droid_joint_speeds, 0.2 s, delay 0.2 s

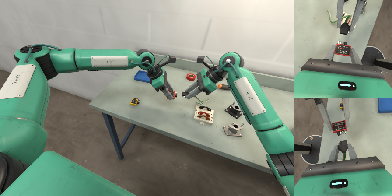R joints 61 10 -43 80 -101 98 -49, 637 33 133, -15 56 -81, 97 26 0, 32. L joints 93 47 -96 104 -76 51 -23, 611 115 128, 15 -57 -81, -97 -26 0, 49. Torso joints 613. Camera 132 33 548, 66 28 -69, 39 -92 0

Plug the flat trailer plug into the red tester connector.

[0.01, -0.01, 0.00, -0.03, 0.00, -0.01, -0.01, 0.80, 0.00, 0.00, 0.00, 0.00, 0.00, 0.00, 0.00, 0.65, 0.000]
